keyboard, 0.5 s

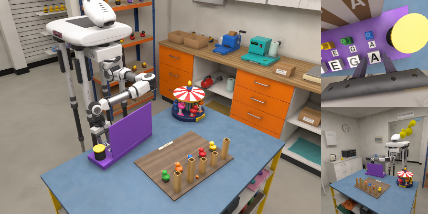R -326 930 1138, 13 98 -11, -63 0 -78, 43. Base. Camera 1846, 0 52 86, 100 0 0

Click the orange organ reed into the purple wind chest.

> d5 r122 s4 k3 e2 l4
